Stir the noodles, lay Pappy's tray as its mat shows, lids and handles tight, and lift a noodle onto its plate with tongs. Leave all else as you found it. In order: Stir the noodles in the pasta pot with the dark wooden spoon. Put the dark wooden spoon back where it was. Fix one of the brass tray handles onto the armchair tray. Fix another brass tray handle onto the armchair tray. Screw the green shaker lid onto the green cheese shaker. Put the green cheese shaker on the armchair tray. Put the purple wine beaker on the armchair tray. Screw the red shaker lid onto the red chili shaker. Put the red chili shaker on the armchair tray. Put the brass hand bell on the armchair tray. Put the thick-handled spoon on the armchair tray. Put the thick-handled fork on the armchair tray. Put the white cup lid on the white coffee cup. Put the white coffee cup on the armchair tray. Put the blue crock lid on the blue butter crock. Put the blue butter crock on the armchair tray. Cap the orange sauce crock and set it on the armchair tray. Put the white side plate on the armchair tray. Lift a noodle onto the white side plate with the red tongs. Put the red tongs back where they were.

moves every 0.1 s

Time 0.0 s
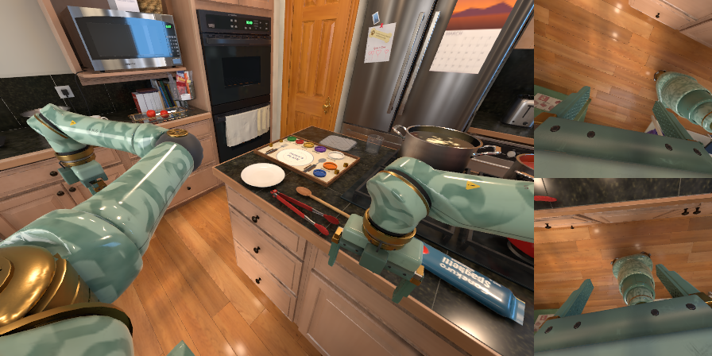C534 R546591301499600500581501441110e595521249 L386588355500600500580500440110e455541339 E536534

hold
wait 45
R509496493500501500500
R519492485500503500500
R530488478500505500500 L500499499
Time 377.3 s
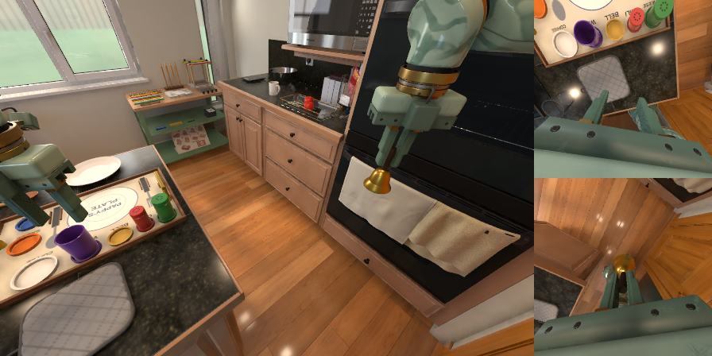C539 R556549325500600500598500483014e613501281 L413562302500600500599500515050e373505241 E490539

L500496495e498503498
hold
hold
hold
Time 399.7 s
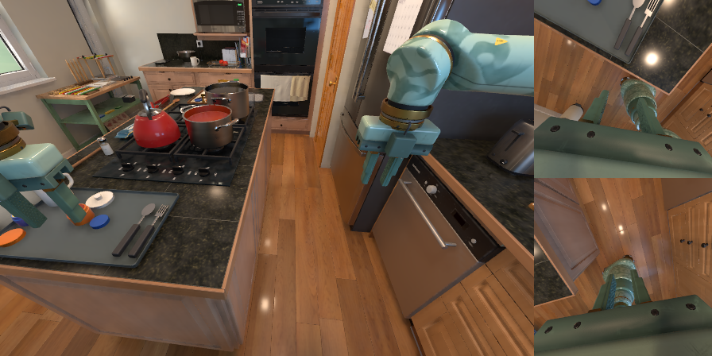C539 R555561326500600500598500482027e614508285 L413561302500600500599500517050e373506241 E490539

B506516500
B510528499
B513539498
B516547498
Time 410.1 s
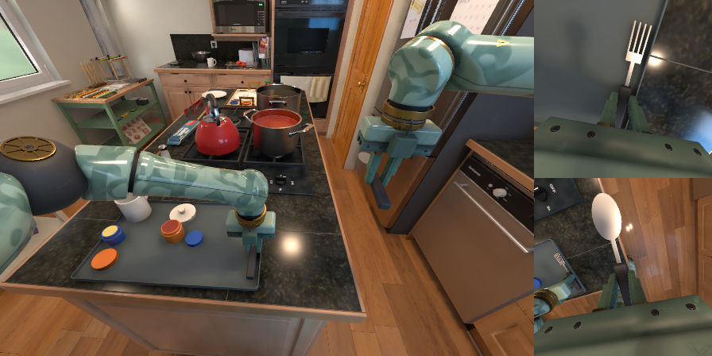C539 R556562326500600500599500483019e614508284 L492617321501600500600499493019e432531293 E490539

L498500500
L496500500500500501510
L495500500500500500506
hold
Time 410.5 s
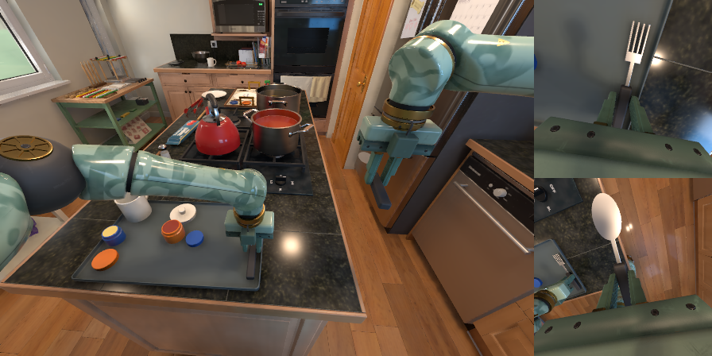C539 R556561326500600500599500483019e614508284 L491617321500600500600499493025e431531293 E490539

hold
L500500499
L501502499
L500505499500500500475
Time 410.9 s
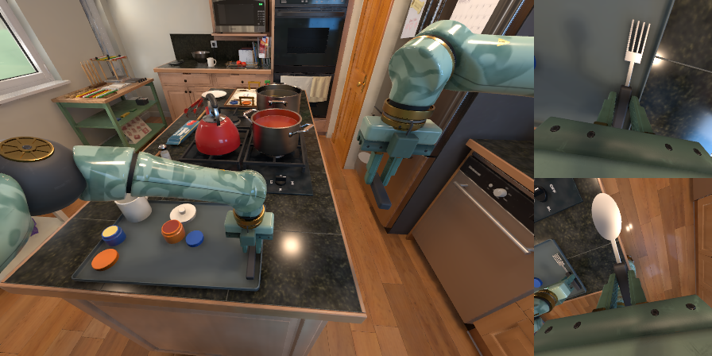C539 R556561326500600500599500483019e614508284 L491618321500600500600500493019e431531293 E490539

hold
hold
R500500500
hold
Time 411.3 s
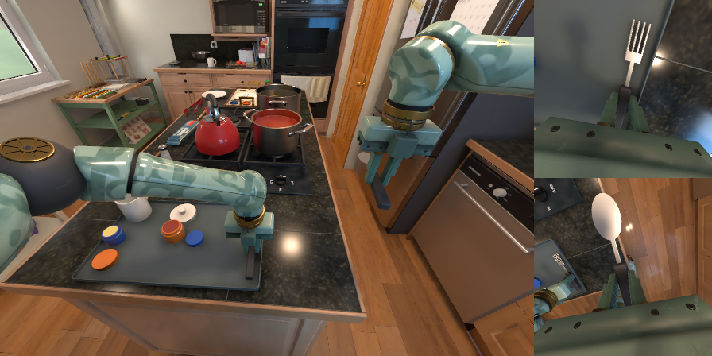C539 R556562326500600500599500483019e614508284 L491618321500600500600500493019e431532293 E490539

hold
R500490500 L498493499
R500478500 L495482498
R500466499 L481473495500499500500e481475494
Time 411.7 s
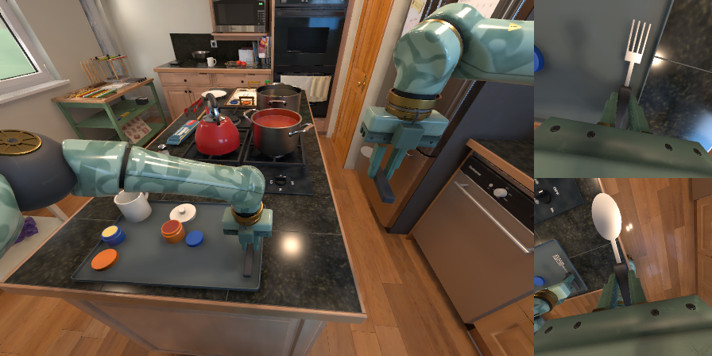C539 R556556326500600500599500483019e614507283 L490613320500600500600500493019e429529292 E490539

R499459499 L466471490500497500500
R499458499 L457469488500496500500
R499462499 L454469487499496500500
R500472500 L454469487499496500500
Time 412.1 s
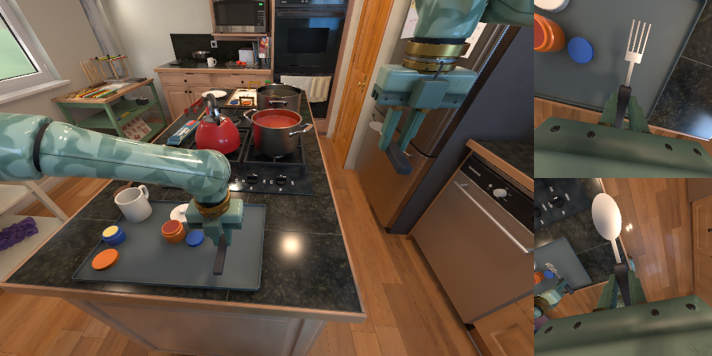C539 R556540326500600500599500483019e611499281 L472601316501600500600499499019e414518287 E490539

R500482500500501500500 L455469487499495501500
R500491499 L455469487499495501500
L455469487499496500500
L454469487500496500500
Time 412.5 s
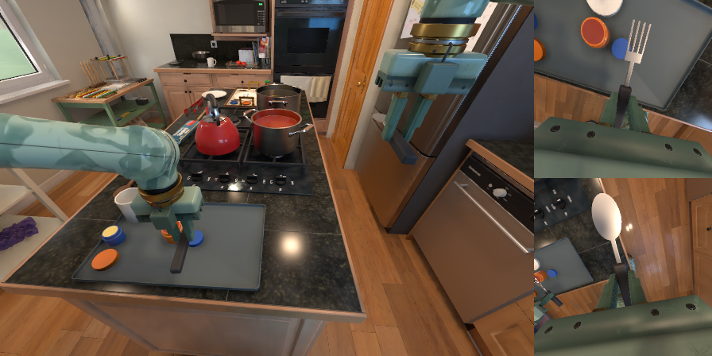C539 R556537326500600500598500482019e610497281 L453588311501600500600499505019e397510275 E490539

L454469488500496500500
L454469488499496500500
L455469487499496501500
L454469487499496501500
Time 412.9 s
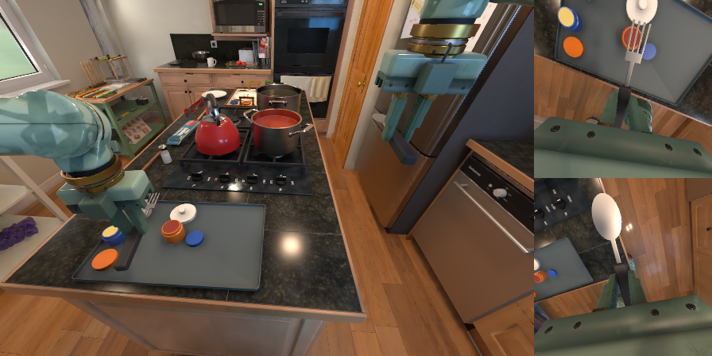C539 R556537326500600500598500482019e610497281 L434575307500600501599500511019e383506259 E490539

L454469487499496500500
L457471488499496500500
L461474489499497501500
L470480492500497501500
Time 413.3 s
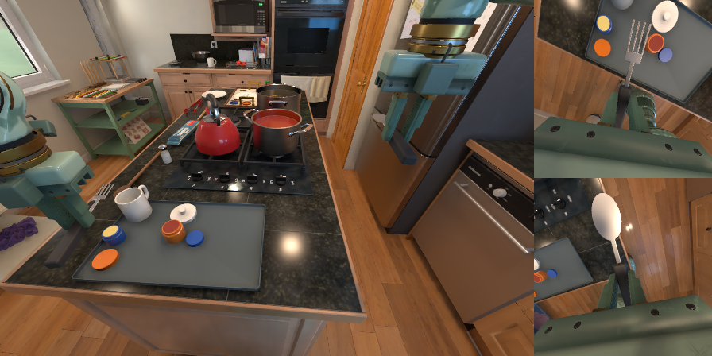C539 R556537326500600500598500482019e610497281 L419565303500600500599500515019e375505244 E490539

L479486495
L489492497
hold
hold
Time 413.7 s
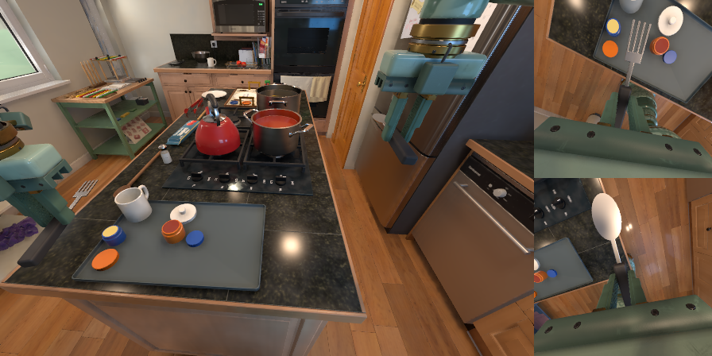C539 R556537326500600500598500482019e610497281 L413561301500600500599500517019e373505240 E490539

hold
B500501499
B500506496
B499512490
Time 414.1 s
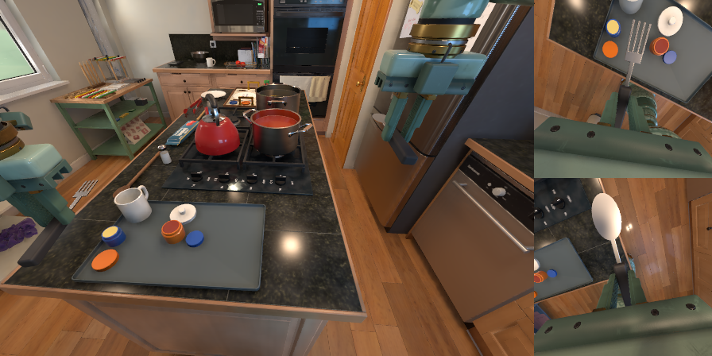C539 R556537326500600500598500482019e610497281 L413561301499600500599501517019e373505240 E490539

B499519485
B499525480
B499532476
B498537471
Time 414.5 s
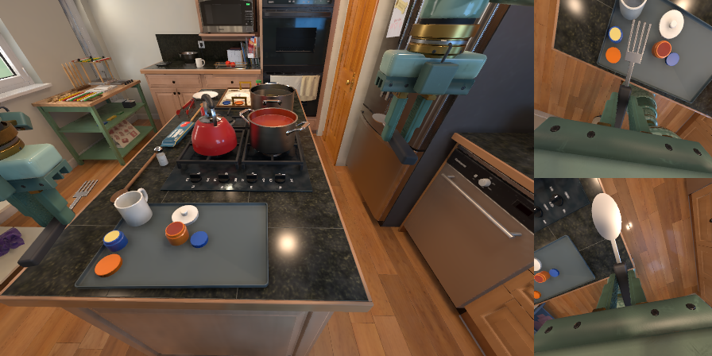C539 R556537326500600500598500482019e610497281 L413561301500600500599500517019e372505240 E490539

B498542467
B499546463
B499550460
B498552459
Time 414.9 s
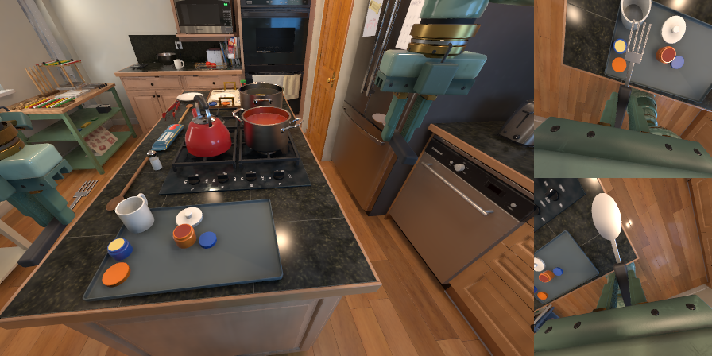C539 R556537326500600500598500482019e611497283 L413561301500600500599500517019e375505239 E490539

B498555457
B499557455
B499558454
B499557455
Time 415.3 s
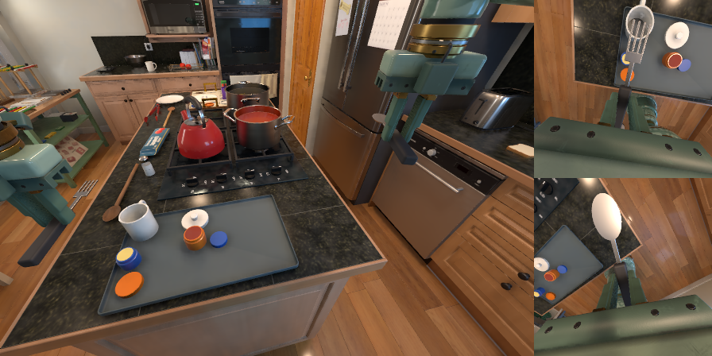C539 R556537326500600500598500482019e612497284 L413562301500600500599500517019e375505239 E490539

B499556456
B498555457
B498553458
B498550461
